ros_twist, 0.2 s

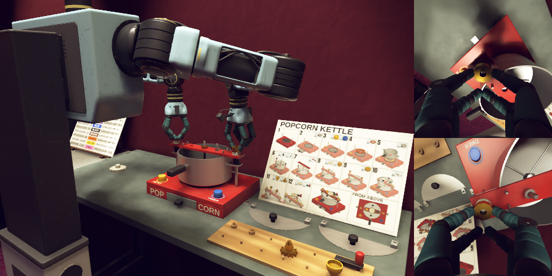R 481 -205 1020, 7 -3 -100, 32 95 -1, 24, tips 19 -20 131, 19 21 131, -19 10 127, -19 -8 127. L 454 58 1020, -5 -6 -100, 74 -67 0, 24, tips 19 20 131, 19 -21 131, -19 -8 127, -19 5 127. Base. Camera -400 -687 1301, 79 56 -25, 57 -82 -1

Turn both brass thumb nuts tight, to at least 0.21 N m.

right_twist: {linear: {x: -0.027, y: -0.024, z: 0.000}, angular: {x: -0.01, y: -0.01, z: -2.03}}
right_gripper: {position: 0.009}
right_thumb: {thumb_x: 0.000, thumb_y: 0.000, thumb_z: 0.000}
right_index: {index_x: 0.000, index_y: 0.000, index_z: 0.000}
right_middle: {middle_x: 0.000, middle_y: 0.006, middle_z: -0.002}
right_ring: {ring_x: 0.000, ring_y: 0.000, ring_z: 0.000}
left_twist: {linear: {x: -0.016, y: 0.033, z: 0.000}, angular: {x: 0.02, y: 0.03, z: -2.02}}
left_gripper: {position: 0.009}
left_thumb: {thumb_x: -0.002, thumb_y: 0.005, thumb_z: 0.000}
left_index: {index_x: 0.000, index_y: -0.006, index_z: 0.003}
left_middle: {middle_x: 0.000, middle_y: -0.007, middle_z: 0.008}
left_ring: {ring_x: 0.000, ring_y: 0.008, ring_z: 0.003}
cmd_vel: {linear: {x: 0.000, y: 0.000}, angular: {z: 0.00}}
